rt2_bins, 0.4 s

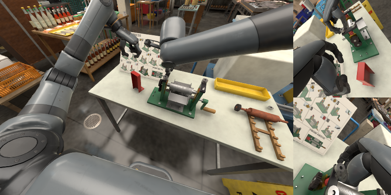R 579 16 1010, 0 0 -100, 97 -25 0, 17, tips 16 30 123, 25 64 125, 6 62 123, -14 43 56. L 610 229 1039, 0 0 -100, -11 99 0, 17, tips 17 -23 108, 26 -70 109, 6 -44 75, -13 -40 67. Base. Head 14 50. Camera 124 19 1311, 62 16 -77, 25 -97 0

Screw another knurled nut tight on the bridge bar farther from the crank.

0 131 129 128 127 129 130 195 126 118 130 128 135 129 128 132 129 128 128 128 128 128 128 128 128 128 211 128 128 128 128 128 128 128 128 128 128 128 128 128 128 128 128 128
